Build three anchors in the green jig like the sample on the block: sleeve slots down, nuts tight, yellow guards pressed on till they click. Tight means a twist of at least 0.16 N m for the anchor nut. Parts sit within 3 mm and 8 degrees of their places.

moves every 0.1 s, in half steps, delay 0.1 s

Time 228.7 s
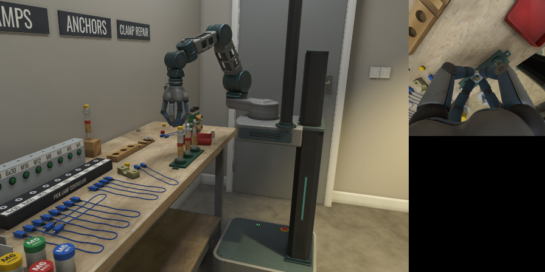C515 R472576593500600500598500481020t500480656i519500657m500519657r480500657e518484643

R526464478500462500500
R528468477500462500500
R529470475500462500500
R530476474500462500500e513500493
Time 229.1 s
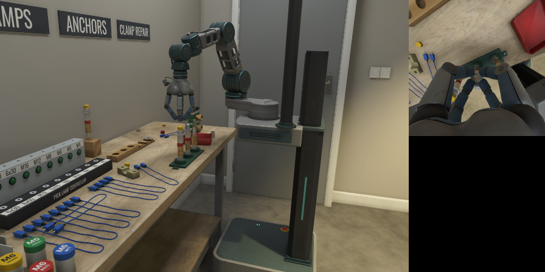C515 R478568588500600500600500509020t500480656i519500657m500519657r480500657e521482642

R532484472501462499500e511506491
R528498477501468499500e505504489
R521510484500478500500
R511516491499488499500
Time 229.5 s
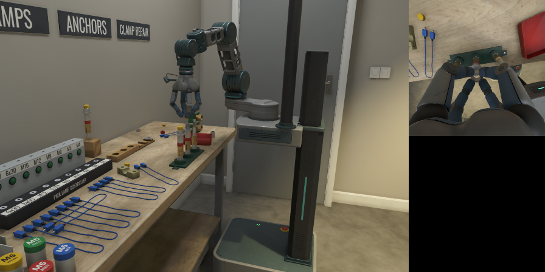C515 R484566583500600501594500533020t500480656i519500657m500519657r480500657e523482640

R504514496
R500510500
R499506501
hold
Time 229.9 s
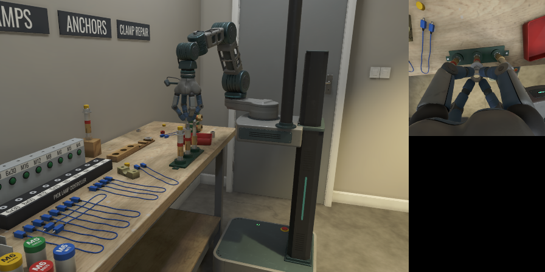C515 R485569582500600500593500537020t500480656i519500657m500519657r480500657e522483640

hold
hold
R500506500
R501512501
R501516501
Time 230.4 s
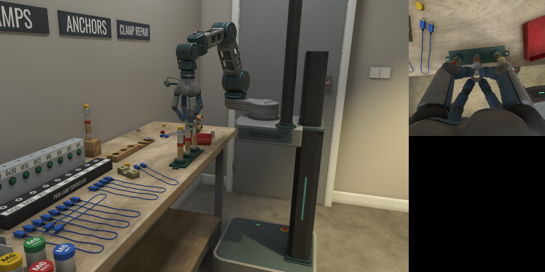C515 R484570582500600500593500536020t500480656i519500657m500519657r480500657e522483640

R500516500
R500518500
R500518500
R500512500
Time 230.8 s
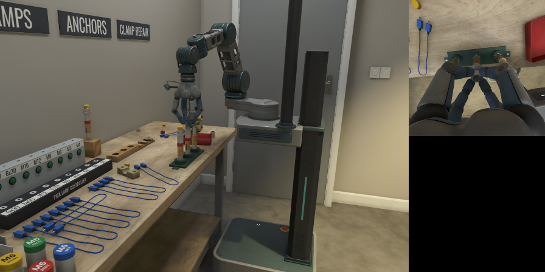C515 R484574582500600500593500536020t500480656i519500657m500519657r480500657e522484639

hold
hold
R500500500500546500500
R500500500500592500500
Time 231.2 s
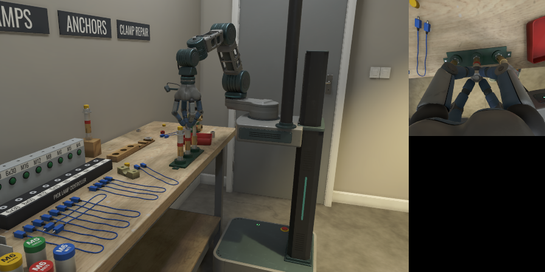C515 R485574582500600500594500533020t500480656i519500657m500519657r480500657e522484639

R500500500500612500500
R500500500500612500500
R500500500500612500500
R499500501500612500500e501506501
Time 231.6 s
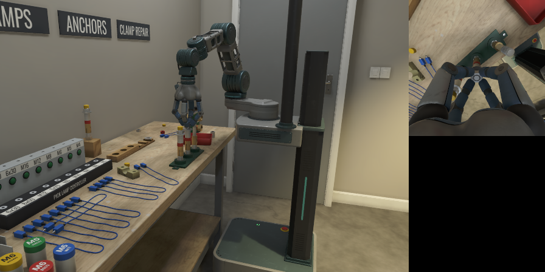C515 R485575582500600500590500457020t500480656i519500657m500519657r480500657e522484639

R499500501500614500500
R501500501500614500500t500507497i484500492
R500500500501612499500
R500500500501612499500
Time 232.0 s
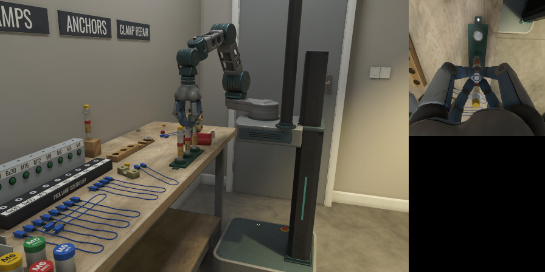C515 R485575582500600500530500405020t500480656i519500657m500519657r480500657e522484639

R499500501500614500500
R501500501500614500500
R500500500500612500500e501506501
R500500500500612500500
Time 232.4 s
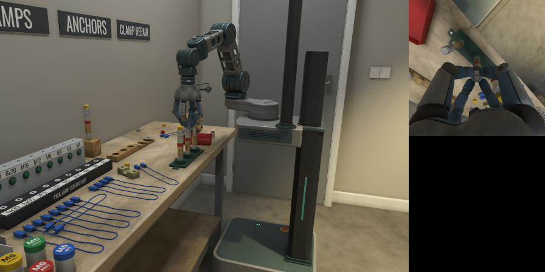C515 R485575582500600500451500413020t500480656i519500657m500519657r480500657e522484639

R501500501500614500500
R500500500500614500500
R500500500500612500500
R500500500500612500500
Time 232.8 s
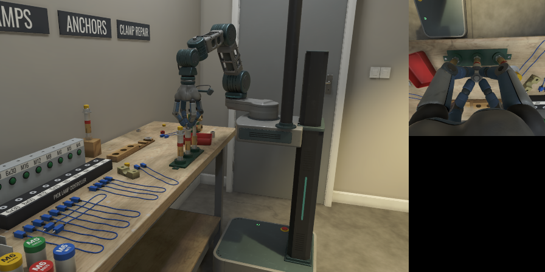C515 R484575582500600500403500476020t500480656i519500657m500519657r480500657e522485639

R500500500500614500500
R500500500500614500500e501506501
R501500501499612501500
R501500501499612501500
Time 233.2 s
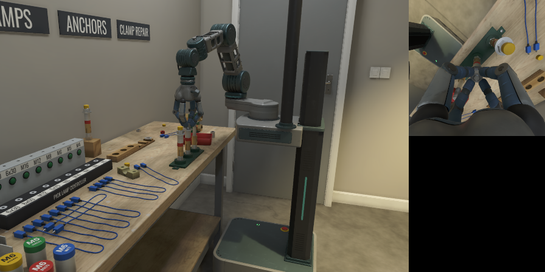C515 R484575582500600501416500555020t500480656i519500657m500519657r480500657e522485639

R500500500499614499500
R500500500499614499500
R499500501500612500500
R500500500500606500500t500505498i488499494m500490495r512499494
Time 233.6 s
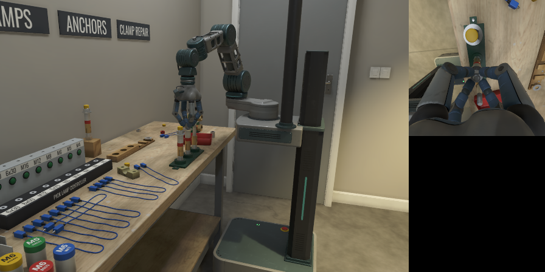C515 R484575582500600500482500598020t500480656i519500657m500519657r480500657e522485639

R500500500500570500500t500502499i496500498m500497498r504500498
Rt500499500i501500500m500501500r499500500
Rt500497500i503500500m500503500r497500500
Rt500497500i503500500m500503500r497500500
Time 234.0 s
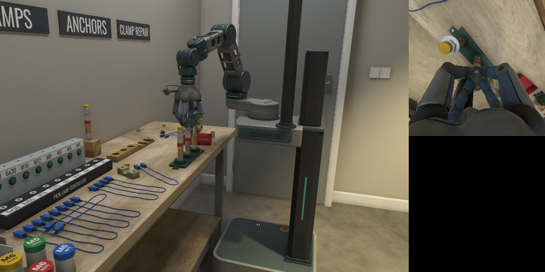C515 R485575582500600500523500597023t500478657i521500657m500521657r479500657e522485639

hold
Ri503500500m500503500r497500500
Ri503500500
R500500500500494500500t500499500m500502500r498500500
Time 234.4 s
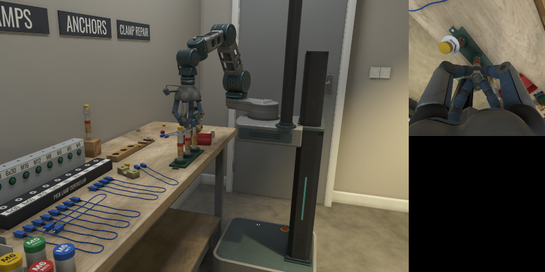C515 R484575582500600500523500597029t500476657i524500657m500524657r475500657e522485639

R500500500500456500500t500499501e501506501
R500500500500412500500t500499501m500501501r499500500
R500500500500390500500t500499501
R500500500500386500500
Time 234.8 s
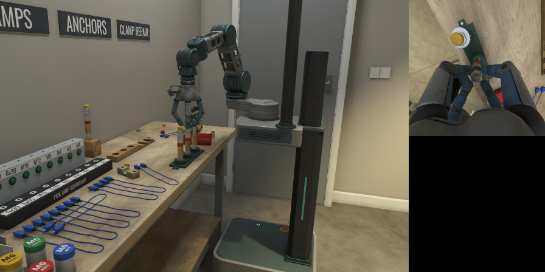C515 R484575582500600500472500596032t500475658i526500657m500525658r474500657e522485639

R500500500500386500500
R500500500500386500500
R500500500500386500500
R500500500500386500500
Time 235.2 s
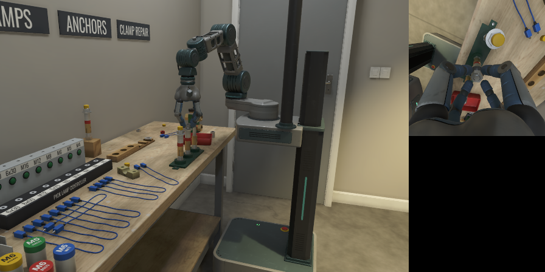C515 R484575582500600500410500544032t500474658i526500657m500526658r474500657e522485639

R500500500500388500500e501502501
R500500500500388500500
R501500501500386500500
R500498500500386500500
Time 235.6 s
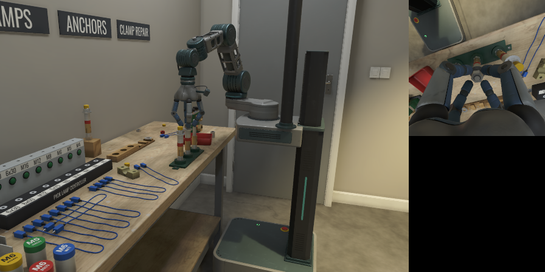C515 R485575582500600500406500465032t500474658i526500657m500526658r474500657e522485639

R500500500500386500500
R500500500500386500500
R500500500500386500500
R500498500501386501500e504502501
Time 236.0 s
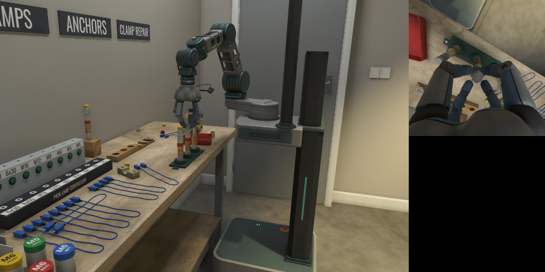C515 R484575582501600500462500407032t500474658i526500657m500526658r474500657e521484639

R500498500500386503500
R500500500500386500500
R500500500500388500500
R500500500500388500500
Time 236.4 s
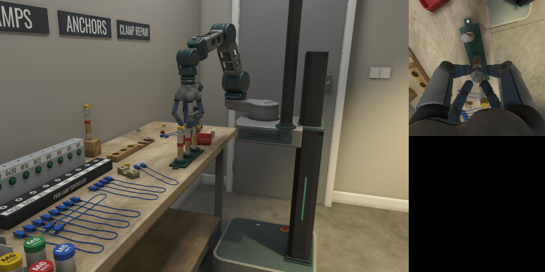C515 R484575582500600500542500409032t500474658i526500657m500526658r474500657e522484639

R500500500500386500500
R500500500500386500500
R500500500501386501500
R501500501501386501500
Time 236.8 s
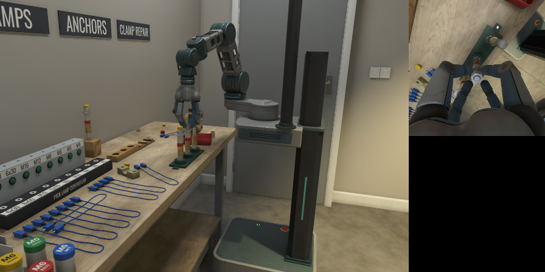C515 R484575582500600500595500470032t500474658i526500657m500526658r474500657e521484638

R500500500500386500500e503506500
R500500500500386500500
R501500501500386500500
R501500499500394500500
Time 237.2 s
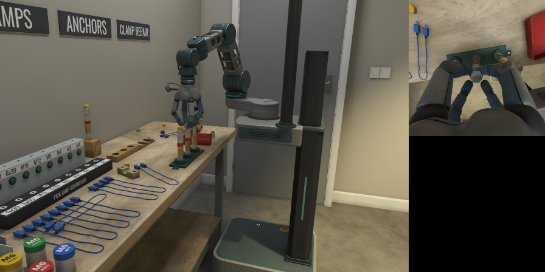C515 R485575583500600500587500549032t500474658i526500657m500526658r474500657e522484638

R499500499500432500500
hold
hold
Rt500506500i495500500m500494500r505500500
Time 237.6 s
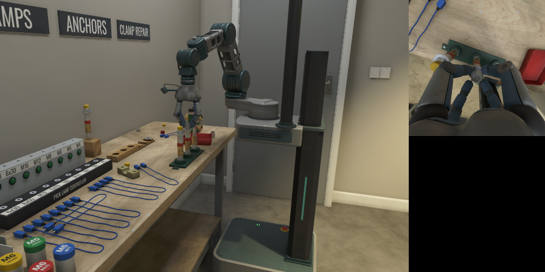C515 R484575582500600500568500573032t500474658i526500657m500526658r474500657e522484638

hold
Rt500506500i495500500m500494500r505500500
Ri495500500m500494500r505500500
Rt500500499i495500500m500499499r501500500
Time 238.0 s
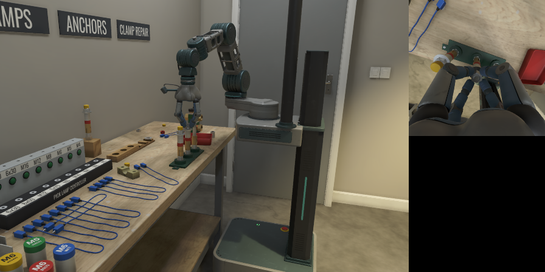C515 R484575582500600500569500573022t500479658i521500658m500521659r479500658e522484638

Rt500504499i497500499m500495498r503500499
Rt500508497i492500496m500489495r509500496
Rt500511495i487500493m500484492r515500493
Rt500511494i485500492m500482491r516500492
Rm500483491
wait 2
R500498500500544500500
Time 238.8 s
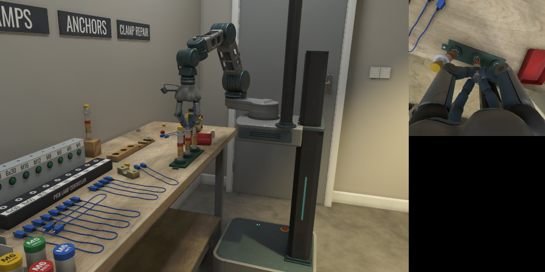C515 R484575582500600500569500573020t500481657i519500657m500519658r480500657e522484638

R500498500500590500500
R500498500499612501500
R500498500499614501500
R500498500500614500500e501508501
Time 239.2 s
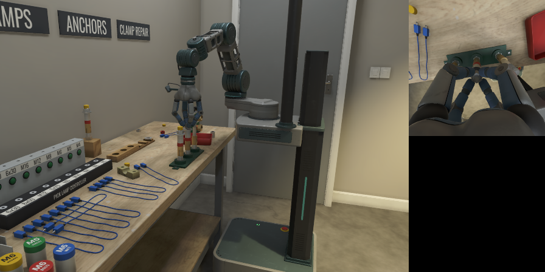C515 R484575582500600500600500509020t500481657i519500657m500519658r480500657e522483638

R500498500500614500500
R500498500500614500500
R500498500500614500500
R500498500500614500500
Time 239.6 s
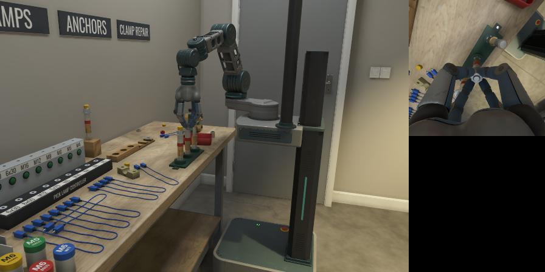C515 R484575582500600500575500433020t500481657i519500657m500519658r480500657e522484638

R501498501500614500500
R501498501500614500500
R500498500500614500500
R499498501500614500500
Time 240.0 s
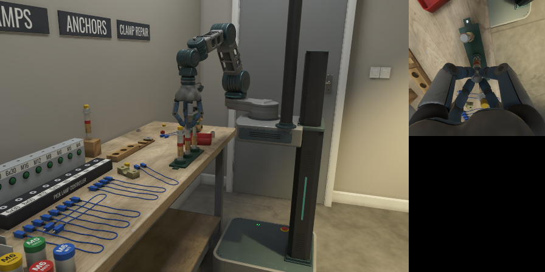C515 R485575582500600500502500400020t500481657i519500657m500519658r480500657e522484638

R499498501500614500500e503504506
R500498500500614500500
R500498500500614500500
R500498500500614500500
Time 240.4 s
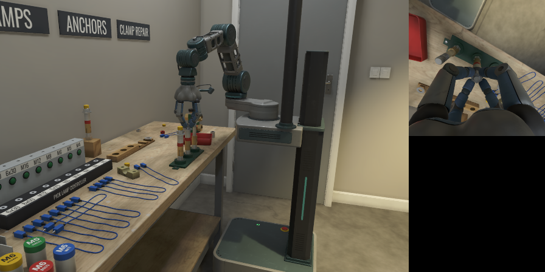C515 R484575582500600500428500431020t500481657i519500657m500519658r480500657e522485638

R501498501500614500500
R501498501500614500500
R500498500500614500500
R500498500500614500500e501506501
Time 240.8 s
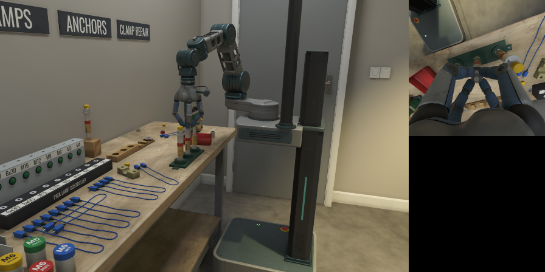C515 R484575582500600500400500506020t500481657i519500657m500519658r480500657e521484638

R501498501499614501500
R500498503499614501500
R500498500500614500500
R500498500499614499500
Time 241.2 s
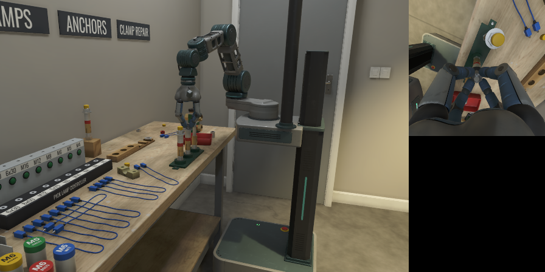C515 R484575582500600500437500577020t500481657i519500657m500519658r480500657e522485639

R500498500500614500500
R501498501500614500500t500510496m499484492
R500498500500606500500t500507497i489500494m499488494r512500494e503506503
R500498500500568500500t500502499i496500498m500496498r504500498
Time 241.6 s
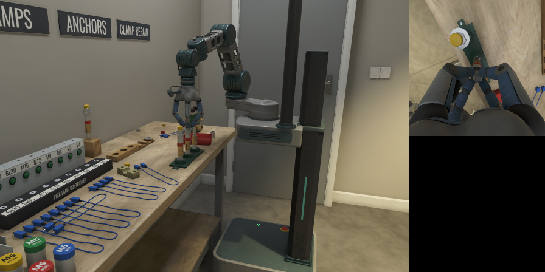C515 R484575582500600500512500599020t500481657i519500657m500519658r480500657e522485639

Rt500499500i501500500m500501500r499500500
Rt500497500i503500500m500503500r497500500
Rt500495500i505500500m500505500r495500500
Rt500495500i505500500m500506500r495500500
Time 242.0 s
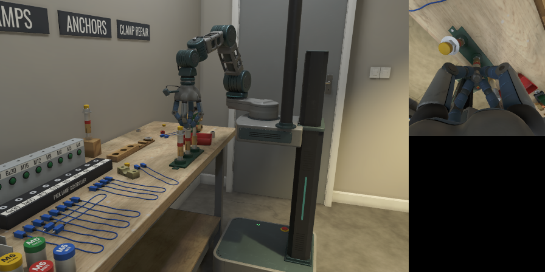C515 R484575582500600500523500597026t500477658i522500657m500523658r477500658e522486639

Rm500504500r497500500
hold
R501500501500494500500m500500499
R501500501500456500500
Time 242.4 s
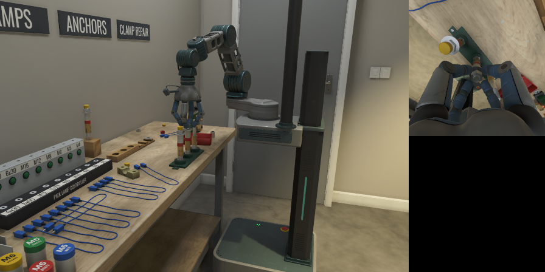C515 R484575582500600500521500598033t500474658i526500658m500526658r474500658e522486639

R500500500500412500500
R500500500500390500500
R500500500500386500500
R500500500500386500500
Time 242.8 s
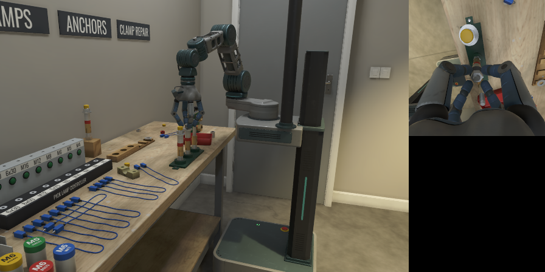C515 R485575582500600500453500588033t500474658i526500658m500526657r474500658e522485639

R500500500500386500500
R500500500500386500500
R500500500500386500500e501504501
R500500500500388500500
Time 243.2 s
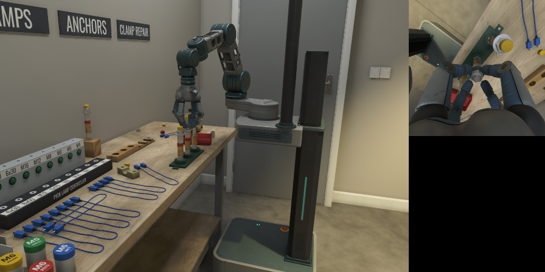C515 R484575582500600500403500525033t500474658i526500658m500526657r474500658e522485639

R500500500500388500500
R500498500500386500500
R500500500500386500500
R500500500500386500500
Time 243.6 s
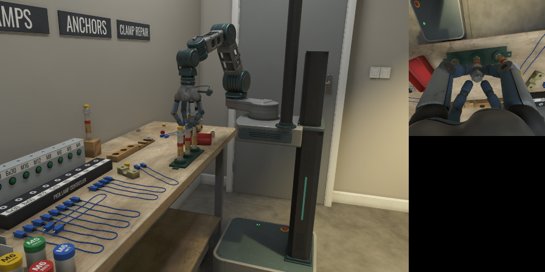C515 R484575582500600500416500446033t500474658i526500658m500526657r474500658e522484639

R500500500501386501500
R500500500501386501500
R500500500500386500500e500506500
R500500500500386500500
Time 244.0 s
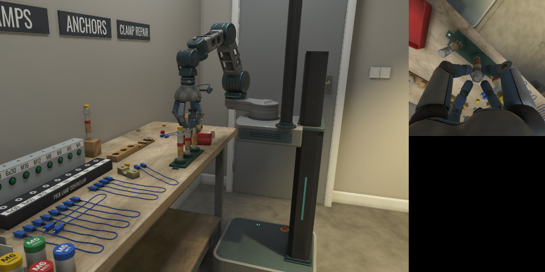C515 R484575582500600500483500402033t500474658i526500658m500526657r474500658e522484639

R500500500500388500500
R500498500501388501500
R500500500501386501500
R501500501500386500500
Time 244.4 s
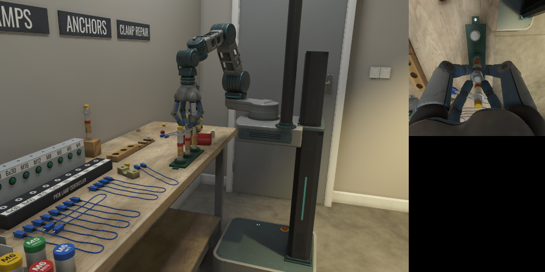C515 R484575582500600500560500420033t500474658i526500658m500526657r474500658e522484639

R500500500500386500500
R500500500500386500500
R500500500500386500500
R500500500500386500500e503504503
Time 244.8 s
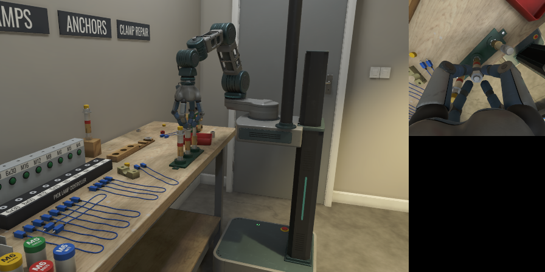C515 R484575582500600500599500490033t500474658i526500658m500526657r474500658e521484638

R500500500500386500500
R501498501500388500500
R500500500499394501500
R500500500499432501500
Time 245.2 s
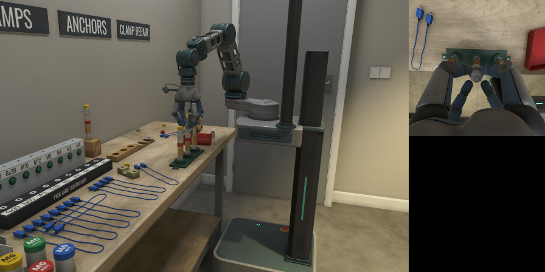C515 R484575582500600500576500564033t500474658i526500658m500526657r474500658e521484639

R500498500500474500500
hold
R500500500t500506500i495500500m500496500r505500500
hold
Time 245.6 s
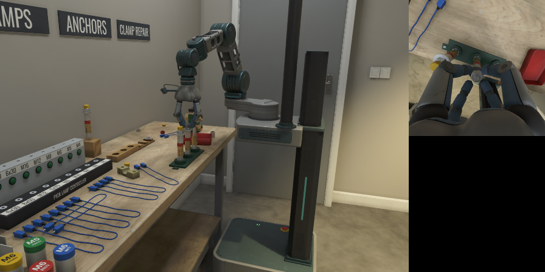C515 R484575582500600500568500573032t500475658i525500658m500525657r474500658e521484638

Rt500506500i495500500m500496500r505500500
Rt500501500i495500500m500496501r505500500
Ri495500500m500496501r505500500
Rt500502499i499500499m500499499r502500499
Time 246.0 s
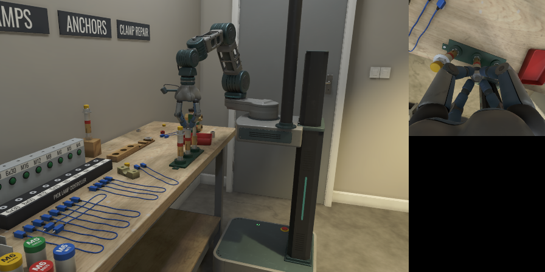C515 R484575582500600500569500573024t500478658i520500658m500521658r479500658e521484639

Rt500507497i494500496m500494496r507500496
Rt500510495i488500493m500489493r512500493
Rt500511495i484500492m500485493r516500492
Rr515500493
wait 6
R501498501500546500500
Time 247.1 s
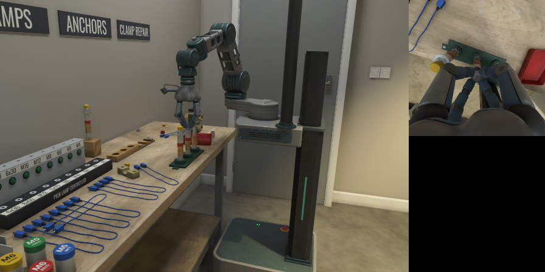C515 R484575582500600500569500573020t500481657i519500657m500520657r481500657e521484638

R501498501500592500500
R500498500500612500500
R500498500500612500500
R500498500500614500500e503506503
